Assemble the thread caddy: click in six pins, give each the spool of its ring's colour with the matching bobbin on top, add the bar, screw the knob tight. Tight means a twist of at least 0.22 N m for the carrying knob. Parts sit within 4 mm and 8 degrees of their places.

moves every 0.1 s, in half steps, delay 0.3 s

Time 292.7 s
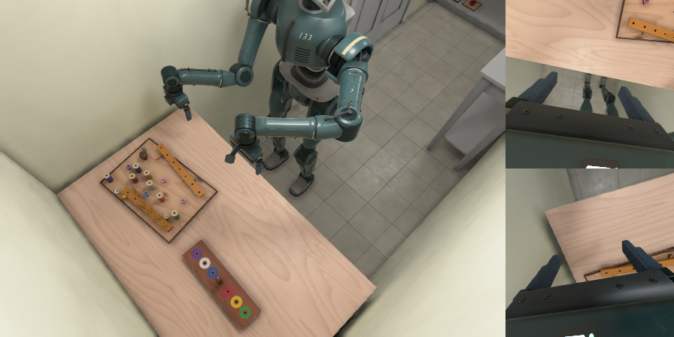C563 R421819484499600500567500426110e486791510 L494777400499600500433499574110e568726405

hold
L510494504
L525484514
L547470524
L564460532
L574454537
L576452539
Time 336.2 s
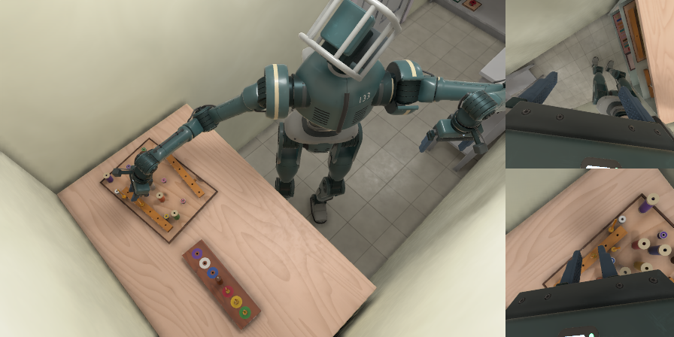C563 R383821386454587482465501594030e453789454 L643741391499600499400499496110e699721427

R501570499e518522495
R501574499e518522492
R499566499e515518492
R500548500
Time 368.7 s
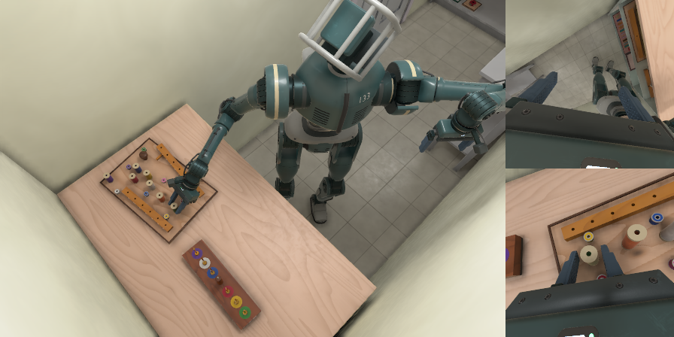C563 R419843381448572455435501576039e478804475 L643741391499600499400499496110e699721427

hold
hold
R500484497
R504468493
R517454475500498500500
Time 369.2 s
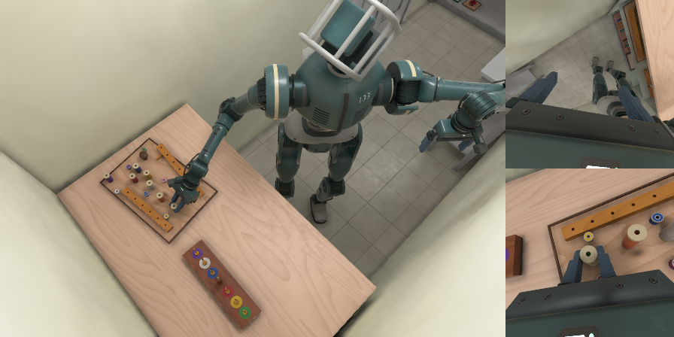C563 R419843381448572455435501576026e478804475 L643741391499600499400499496110e699721427

R533448454500496500500
R547450435500492500500e486510453
R557456425500492500500e490512440
R559458419500492500500e489510431
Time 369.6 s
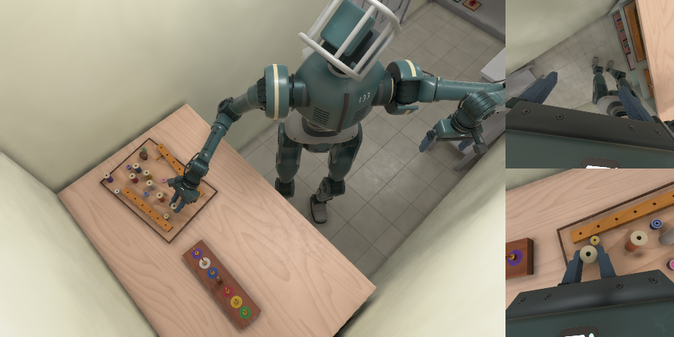C563 R422834376448572454434501575026e475803472 L643741391499600499400499496110e699721427

R558458417500490500500e487508427
R561460417500490500500e489506423
R559462419500492500500e493504418
R559462419499492499500e500502416
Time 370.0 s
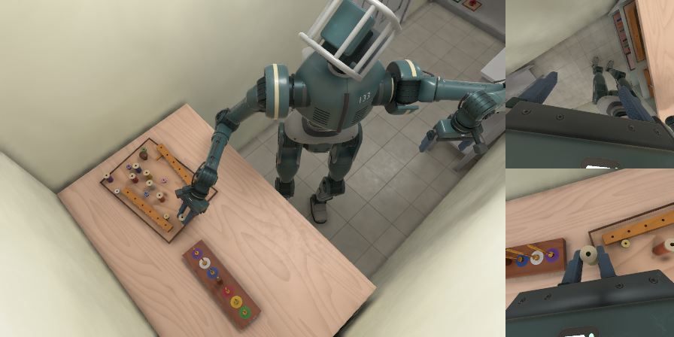C563 R434825359451572451429500570026e472806458 L643741391499600499400499496110e699721427

R561464417499490499500e505498413
R563470414500490500500e511496413
R565478413500490500500e519494413
R565486413500490500500e526494416
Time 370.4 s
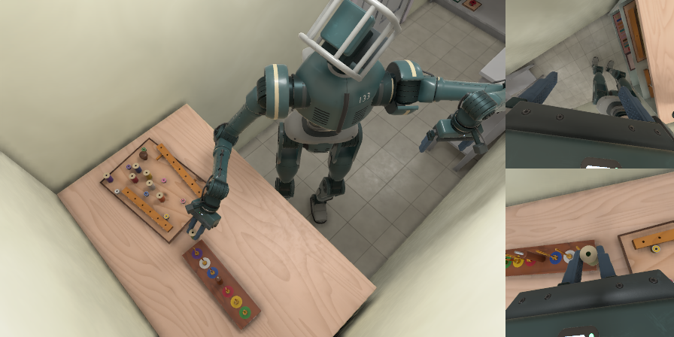C563 R447817342455572448425501566026e472806440 L643741391499600499400499496110e699721427

R563490414499490499500e531492420
R565492413499490499500e535490422
R565494413500490500500e538484424
R565498413500490500500e541480427
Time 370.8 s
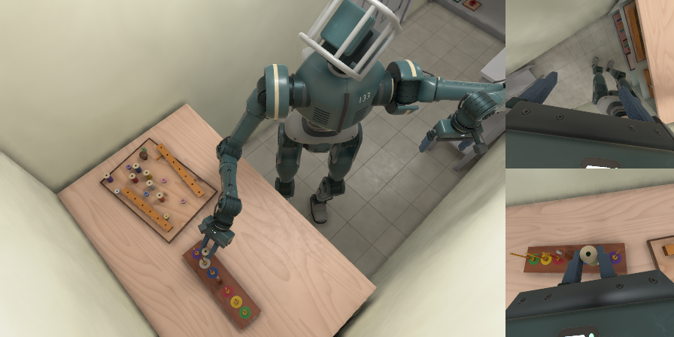C563 R461813323458572445420500560026e477805422 L643741391499600499400499496110e699721427

R566500411499490499500e544478430
R566504411499490499500e546474431
R565506413500490500500e547470435
R559508419499492501500
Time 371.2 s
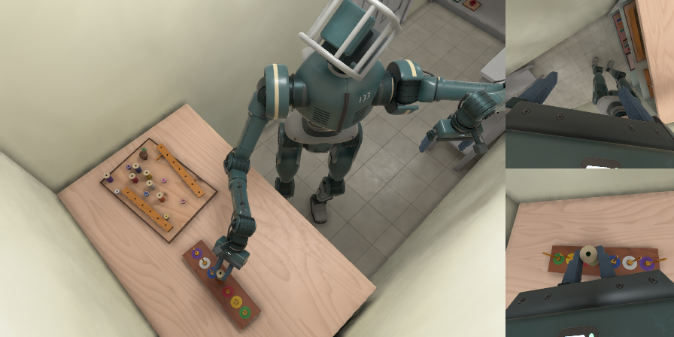C563 R475812304462572442416500555026e486800406 L643741391499600499400499496110e699721427

R554508428497492500500
R542506444499494499500
R526504465500496500500
R513504482500498500500
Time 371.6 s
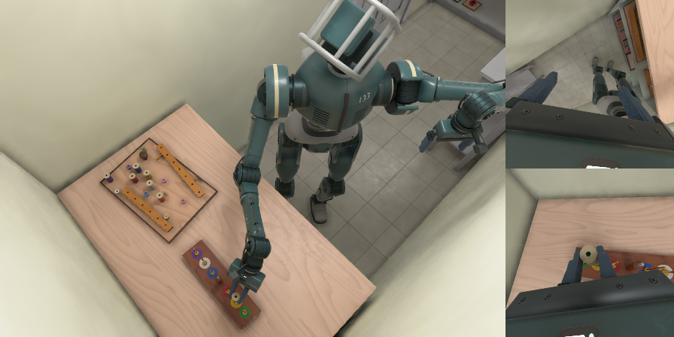C563 R488813287466572439413500549026e496793392 L643741391499600499400499496110e699721427

hold
hold
R499500501
R499502501
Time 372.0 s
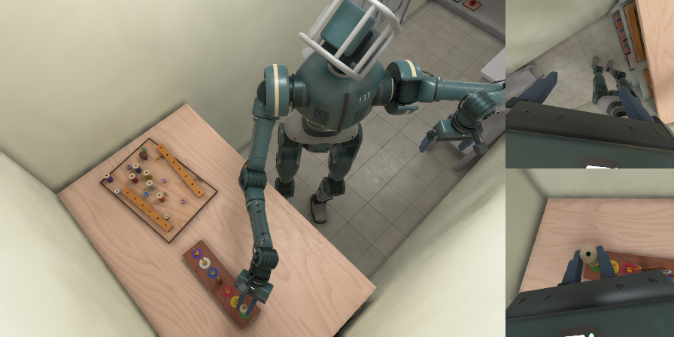C563 R491814282467572439412500548026e499790389 L643741391499600499400499496110e699721427

R497510500
R499518499
R499522499
R500524500
R500534500
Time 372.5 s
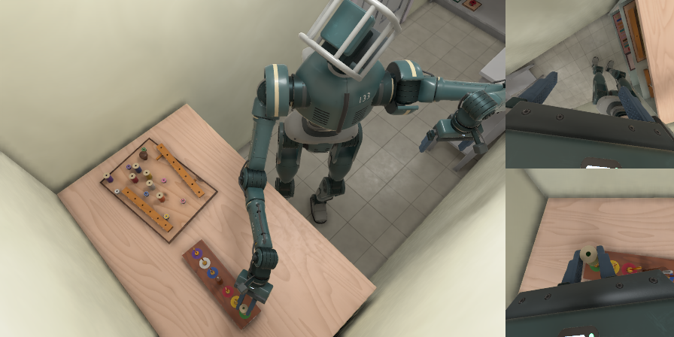C563 R491816282467572439412500548026e499790389 L643741391499600499400499496110e699721427

R501548501
R501562501
R501570501
R501556501
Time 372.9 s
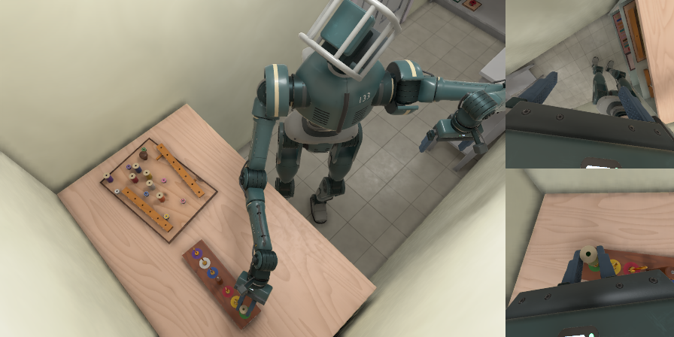C563 R491823282467572439412500548026e499792390 L643741391499600499400499496110e699721427

R501536501
R500516500
hold
hold
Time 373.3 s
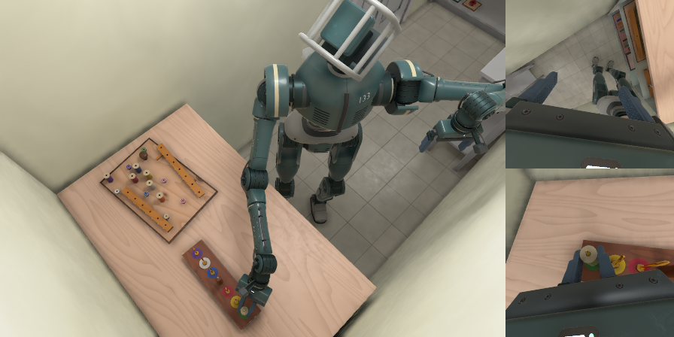C563 R491835282467572439412500548026e501793391 L643741391499600499400499496110e699721427

hold
hold
R500500500500500500510
hold
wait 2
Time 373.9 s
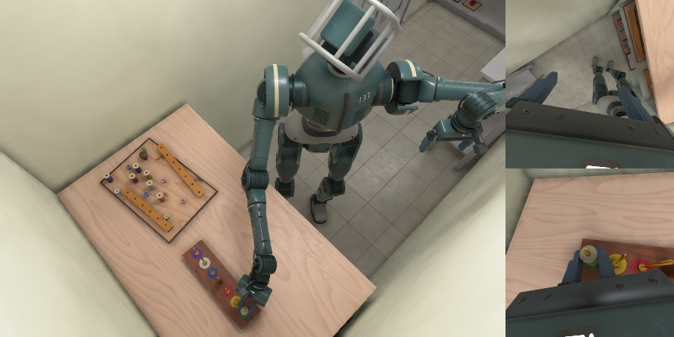C563 R491835282467572439412500548026e501793391 L643741391499600499400499496110e699721427

R500496500
R500480500
R499460501
R499432501e494498500
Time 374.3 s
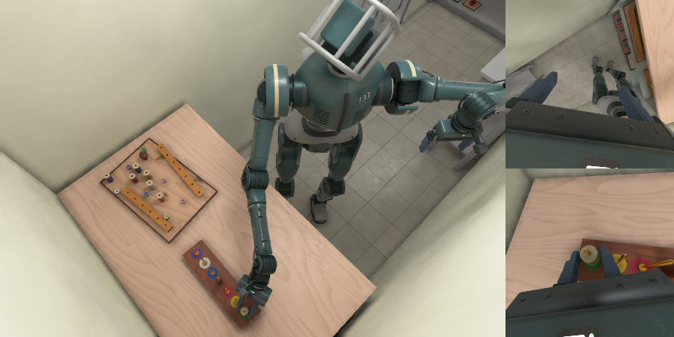C563 R491835282467572439412500548036e501793391 L643741391499600499400499496110e699721427

R495414506e490496499
R475426531500504500500e474510517
R450452562500510500510e458526541
R435484582501512499500e452538559
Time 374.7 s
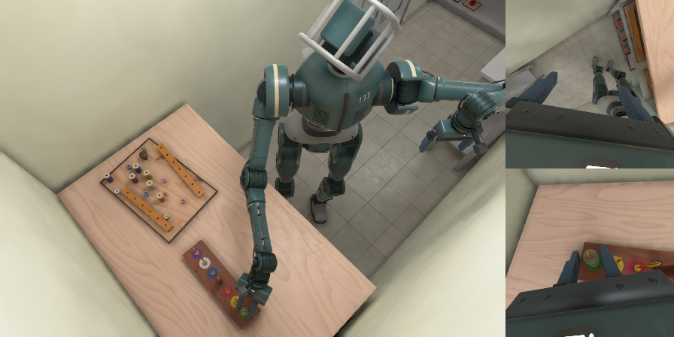C563 R491825282467572439412500548036e499792391 L643741391499600499400499496110e699721427

R429498589500514500500
R427508593500514500500
R429508592500514500500
R427510593500516500500e459524576
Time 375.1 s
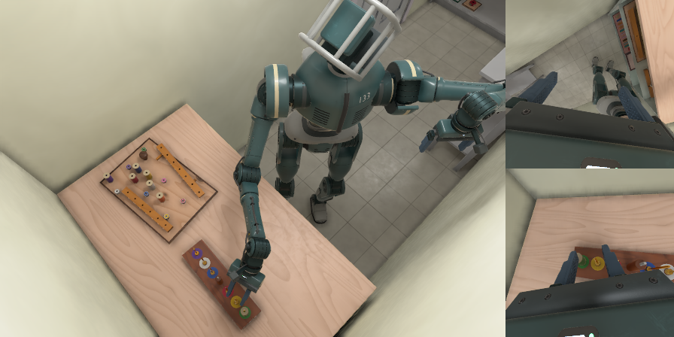C563 R481816296464572441415501553046e489799402 L643741391499600499400499496110e699721427

R426510592501516501500e463520577
R427512593501514501500e463514577
R427512590500514500500e463510580
R429512592500514500500e468506581
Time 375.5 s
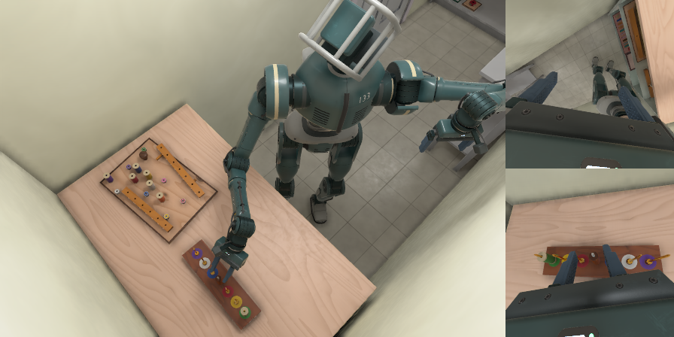C563 R465818315457572445421501562046e480805418 L643741391499600499400499496110e699721427

R429512592501514499500e473502581
R430512590503514500500e478500579
R430512590501514501500e482496580
R430510590500514500500e486494579
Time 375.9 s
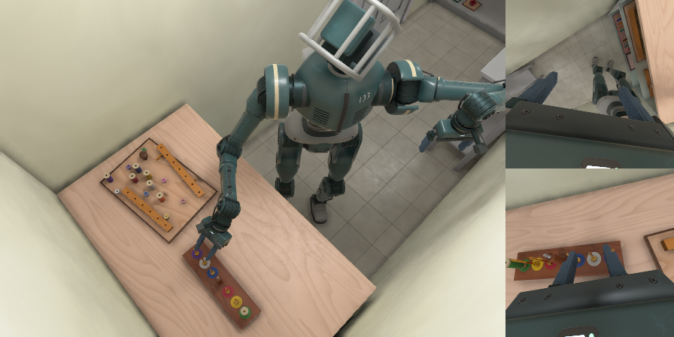C563 R450820335452572449428501569046e473806435 L643741391499600500400499496110e699721427

R429510592500516500500e492492578
R429512592500516500500e498492574
R430512590501514501500e503490572
R430512590501514501500e505490569
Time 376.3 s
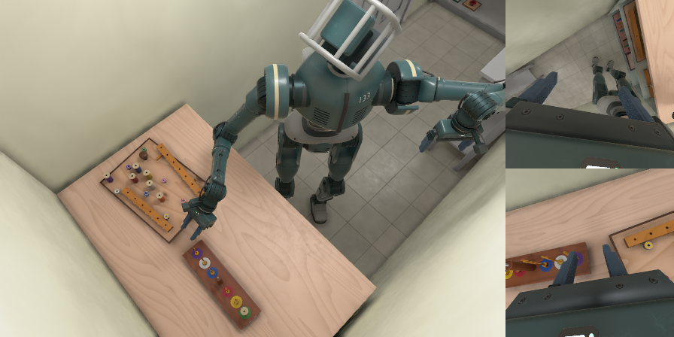C563 R435822354448572455435501576046e470805452 L643741391499600499400499496110e699721427

R430510590500514500500e508488563
R430512590500514500500e509488559
R430512593500514500500e510486555
R430512593501514501500e510486549
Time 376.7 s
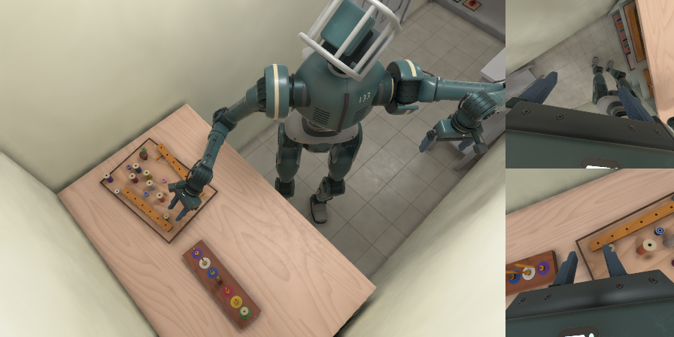C563 R420825373443572461444501583046e471803467 L643741391499600499400499496110e699721427

R429510592501514501500e510484543
R430512590500514500500e508484539
R431510589500514500500e506484535
R437510586500514500500e503484530
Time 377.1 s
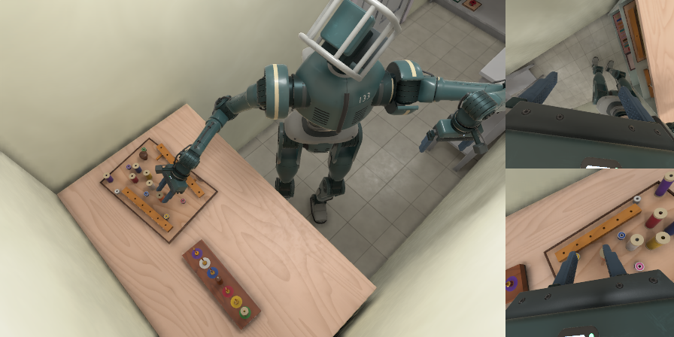C563 R405827393439572467452501588046e473799478 L643741391499600499400499496110e699721427

R442508577500512500500e500486524
R455506559500508500500e499488516
R470504540501506501500
R485502519
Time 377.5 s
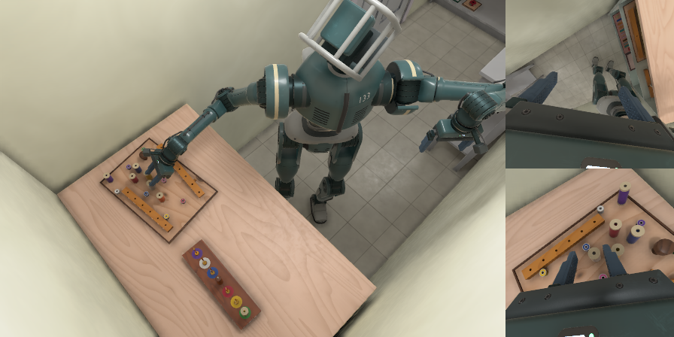C563 R391830412437573473462501592046e474796485 L643741391499600499400499496110e699721427

hold
hold
R501500499
hold
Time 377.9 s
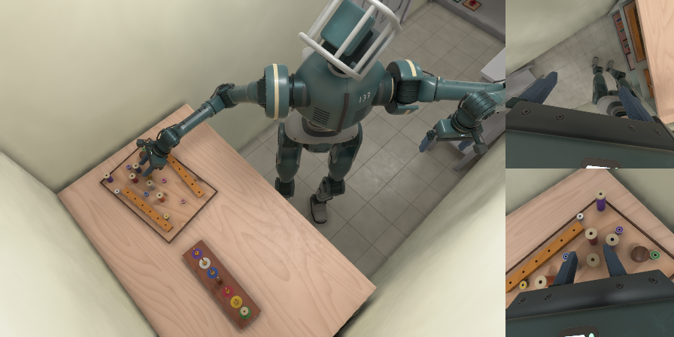C563 R385831419436572475465500594046e474795486 L643741391499600499400499496110e699721427

hold
hold
R501500499
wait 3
R500516500
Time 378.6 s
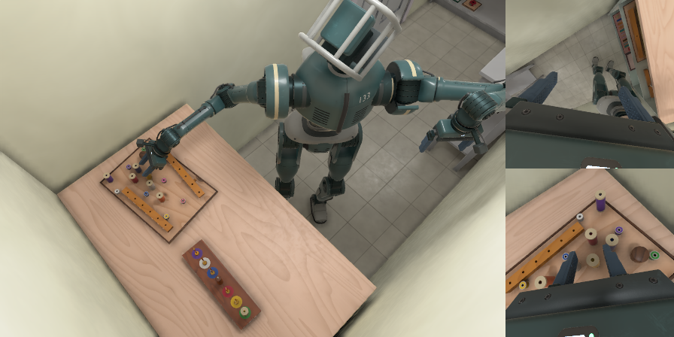C563 R385831419435572476465500594046e474795486 L643741391499600499400499496110e699721427

R500534500
R501548501
R500554500500500500494
R500544500
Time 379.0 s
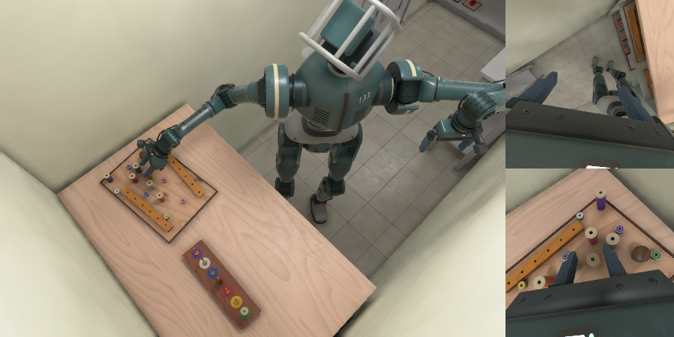C563 R385834419435572476465500594046e474796485 L643741391499600499400499496110e699721427

R500528500
R500512500
hold
hold
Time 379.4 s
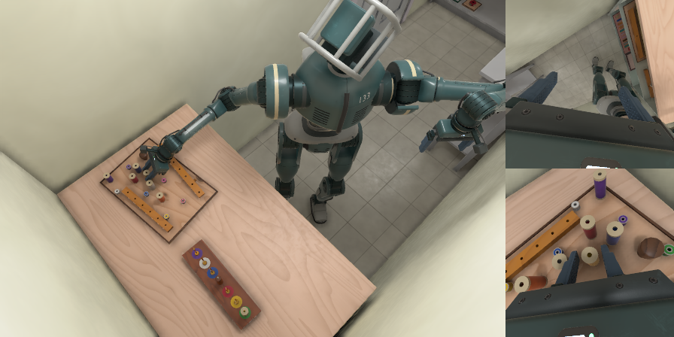C563 R386843419435572476465500594040e476798484 L643741391499600499400499496110e699721427

R501500501500500500482
hold
hold
hold
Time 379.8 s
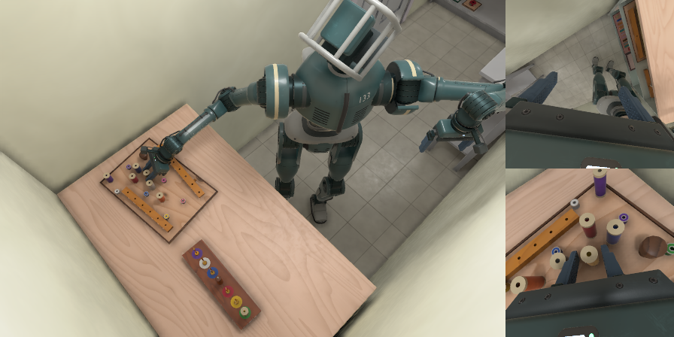C563 R386843419435572476465500594036e476798484 L643741391499600499400499496110e699721427

hold
hold
R500484500e500502500
R501462499e496496504
R504436493e489488509
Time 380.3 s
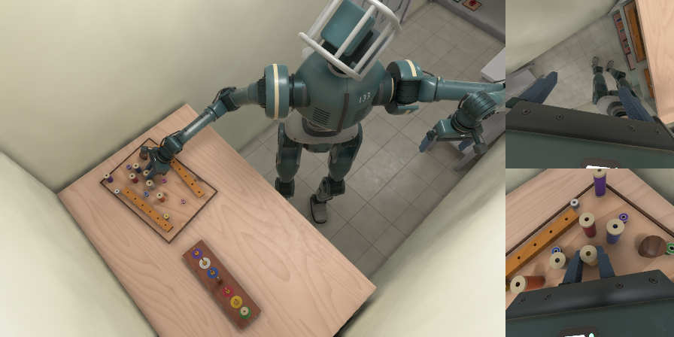C563 R386843419435572476465500594025e476798484 L643741391499600499400499496110e699721427

R512422484e485482508
R532438456500496500500e488494495
R554464428500494500500e493510478
R565480413500494500500e495518466
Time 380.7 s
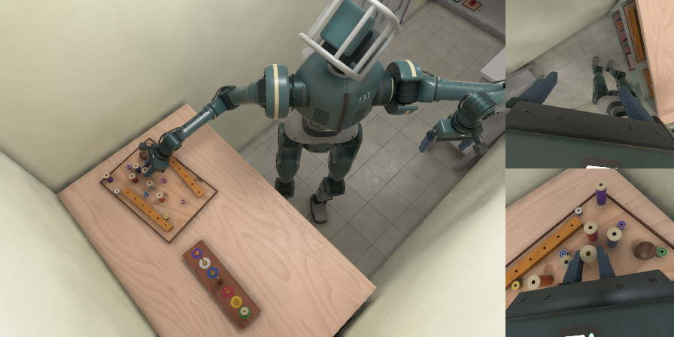C563 R387832418435572475465500594025e474796485 L643741391499600499400499496110e699721427

R569482408500492500500e493518459
R567486410500492500500e490518457
R566486411499492499500e489518452
R566486411499492499500e489516447
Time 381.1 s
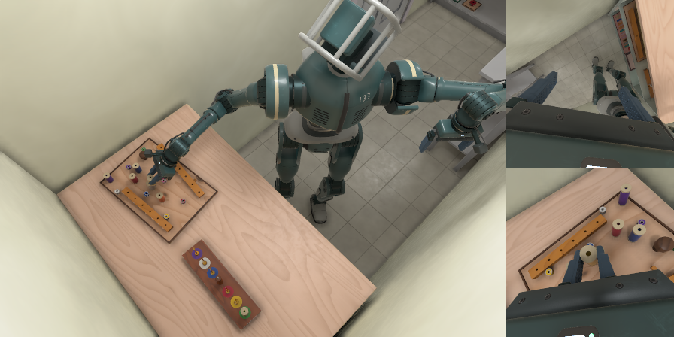C563 R400825401437572472460500592025e473799479 L643741391499600499400499496110e699721427

R569484411500492500500e488514441
R569486411500494500500e488512436
R569486411500492500500e490510430
R567486410500492500500e492510425
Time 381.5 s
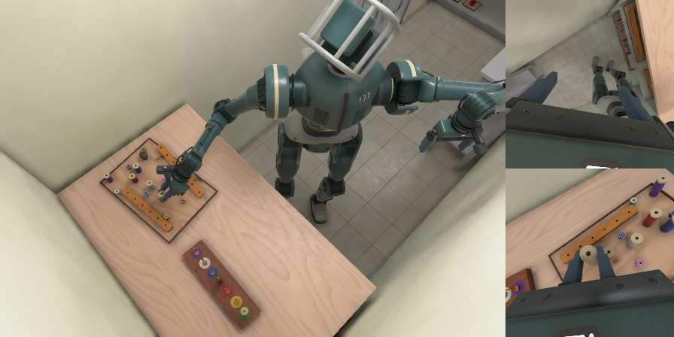C563 R414822382438572469455500589025e470802468 L643741391499600499400499496110e699721427

R567486410499492499500e496508421
R566484411499492499500e503506419
R569484411500492500500e508504416
R570486410500492500500e514504413
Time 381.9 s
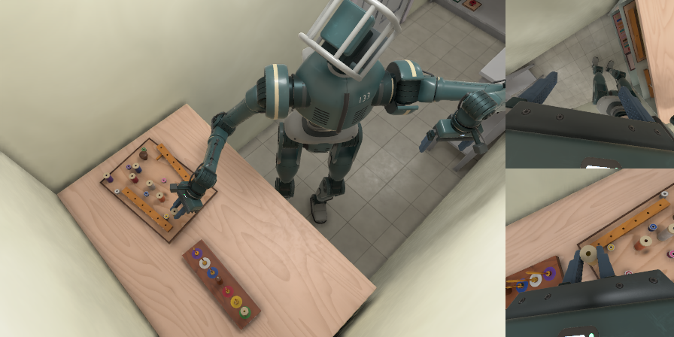C563 R428819362440572466451500587025e469804452 L643741391499600499400499496110e699721427

R569486411499492499500e521502414
R569488411499492499500e528498412
R569490411500492500500e532494416
R569492411500492500500e538492416
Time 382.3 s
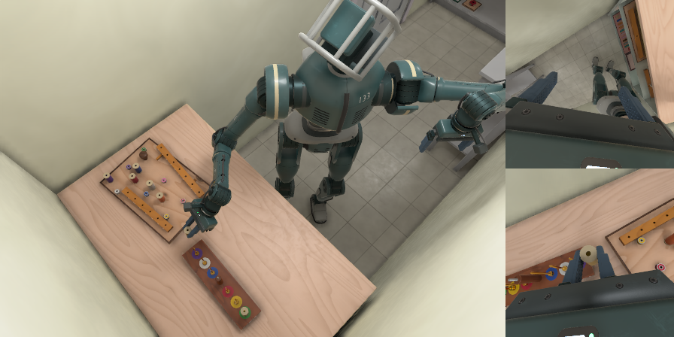C563 R443816343442572462446500584025e472805434 L643741391499600499400499496110e699721427

R569490408500492500500
R570492410499492499500
R569494411499492499500
R569498411500492500500
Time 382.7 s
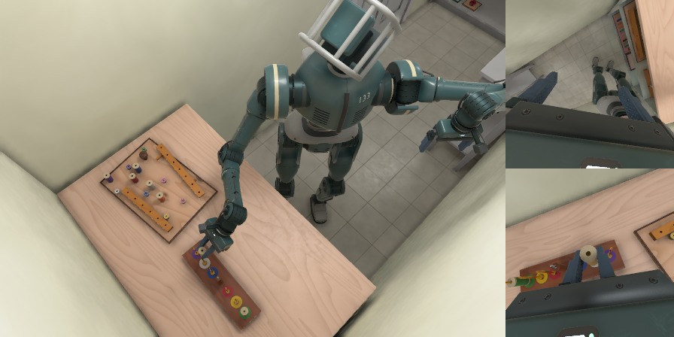C563 R458813324444572459441500581025e479803415 L643741391499600499400499496110e699721427

R569502411500492500500
R565506416499492499500
R559510424499492499500
R545508444
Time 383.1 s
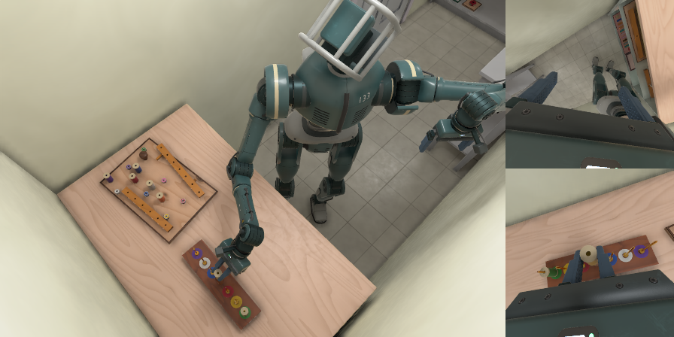C563 R472813305446572456437500578025e489797399 L643741391499600499400499496110e699721427

R529506462500496500500
R515504481
hold
hold
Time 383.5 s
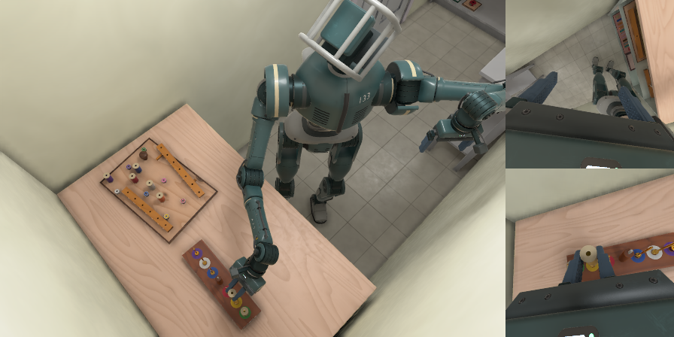C563 R482814292448572454434500575025e497791390 L643741391499600499400499496110e699721427

hold
R500500500
R500502500
R500510500
R500520500
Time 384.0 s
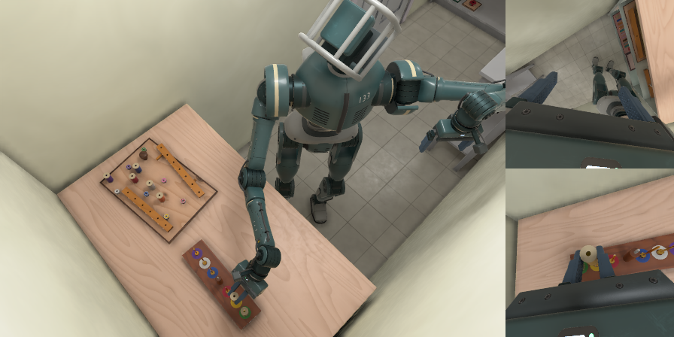C563 R483814292448572454434500575025e498791390 L643741391499600499400499496110e699721427

R500524500
R500524500
R500532500
R500544500
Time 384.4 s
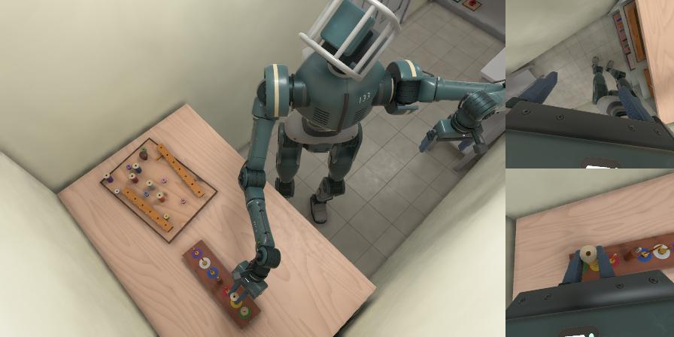C563 R483817291448572454434500575025e498791390 L643741391499600499400499496110e699721427

R500562500e515512508
R500570500
R500558500
R500536500
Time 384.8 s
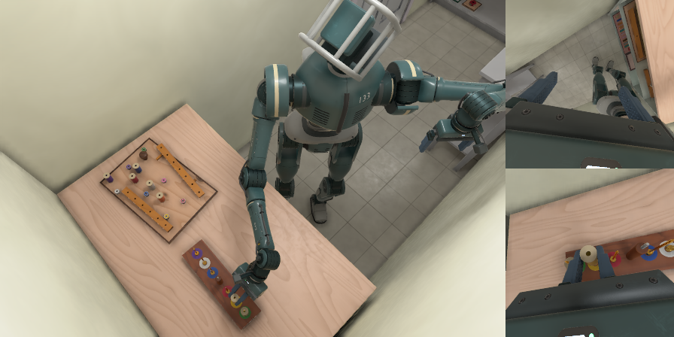C563 R483827291448572454434500575025e500793391 L643741391499600499400499496110e699721427

R500516500
hold
hold
hold
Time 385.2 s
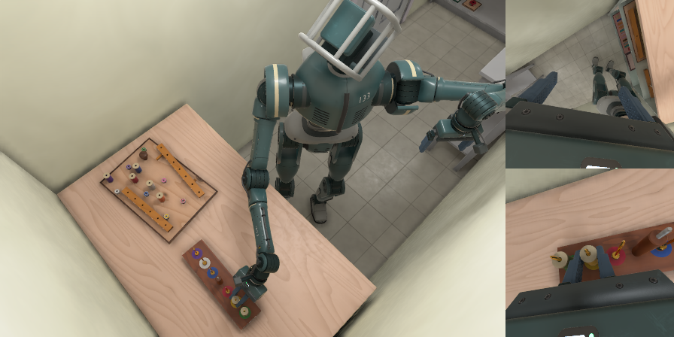C563 R483836291448572454433500575025e501794392 L643741391499600499400499496110e699721427

hold
hold
R497498500
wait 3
R500500500500500500511
hold
